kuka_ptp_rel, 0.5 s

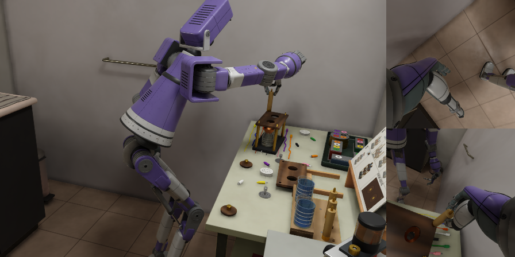R joints 117 -1 -69 29 109 -100 -88, 575 33 1014, 0 0 -100, -55 83 0, 17, tips 15 29 124, 24 64 125, 6 58 125, -10 40 63. L joints -5 24 13 63 43 -59 19, 17 366 485, -53 -61 -59, -30 -52 80, 96, tips 15 12 123, 21 -106 124, 4 -106 125, -13 -107 122. Torso joints 406. Base. Camera -553 -1482 1512, 38 85 -37, 92 -39 5

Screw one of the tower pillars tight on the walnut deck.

R: PTP_REL {A1 -3.63, A2 20.06, A3 -4.75, A4 40.59, A5 -7.63, A6 28.81, A7 53.08}
R: GRIP(0.4)
R: SET_thumb({thumb_x 0.4, thumb_y 7.8, thumb_z -2.2})
R: SET_index({index_x -0.2, index_y -4.5, index_z -0.7})
R: SET_middle({middle_x 0.1, middle_y -4.2, middle_z -1.4})
R: SET_ring({ring_x 0.0, ring_y 0.1, ring_z -4.2})
L: PTP_REL {A1 0.29, A2 -0.01, A3 -0.10, A4 -0.71, A5 0.06, A6 0.23, A7 -0.31}
SET_torso({t1 1.4})
